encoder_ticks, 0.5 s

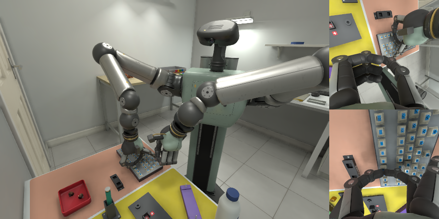R joints -42 130 29 133 -56 9 12, 390 -292 33, -1 1 -100, -85 52 2, 0, tips 0 -10 129, 23 101 130, 0 6 131, -23 104 128. L joints 120 9 -110 108 -34 23 -115, 410 -164 150, -11 -48 -87, -70 -58 41, 0, tips 0 -1 145, 23 -11 108, 0 -12 108, -23 -11 108. Torso joints 609. Base. Camera 846 9 540, -87 -30 -39, -34 94 2
1567,3530,2382,3562,1415,2146,2180,0,0,-10,129,23,101,130,0,6,131,-23,104,128,3416,2149,793,3273,1662,2304,742,0,0,-1,145,23,-11,108,0,-12,108,-23,-11,108,609,0,0,2048

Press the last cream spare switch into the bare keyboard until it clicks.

1558,3532,2380,3561,1421,2137,2180,0,0,1,122,23,104,129,0,-11,119,-23,104,128,3416,2149,793,3273,1662,2304,742,0,0,-1,145,23,-11,108,0,-11,108,-23,-12,108,609,0,0,2048
